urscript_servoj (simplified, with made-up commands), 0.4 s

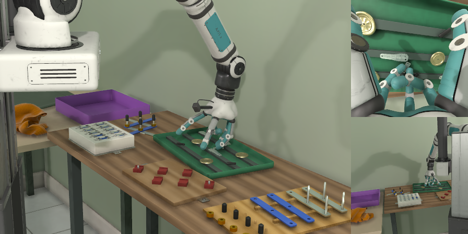R joints -39 75 66 11 46 -31, 510 411 29, -17 3 -98, 45 89 -5, 92, tips 0 -126 122, 109 -35 132, -12 -17 94, -9 13 148, -17 -6 148. Torso joints 866. Camera 193 -1296 634, 11 95 -29, 99 -11 1
servoj([-0.6847, 1.3110, 1.1541, 0.1834, 0.7994, -0.5465])
rq_move(106)
set_thumb([0.000, -0.126, 0.122])
set_index([0.109, -0.035, 0.132])
set_middle([-0.012, -0.017, 0.094])
set_ring([-0.009, 0.013, 0.148])
set_little([-0.017, -0.006, 0.148])
set_torso([0.866])

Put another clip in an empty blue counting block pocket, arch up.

servoj([-0.6797, 1.2026, 1.3159, 0.3382, 0.7373, -0.4811])
rq_move(108)
set_thumb([0.000, -0.125, 0.123])
set_index([0.109, -0.036, 0.132])
set_ring([-0.009, 0.010, 0.147])
set_little([-0.015, -0.003, 0.147])
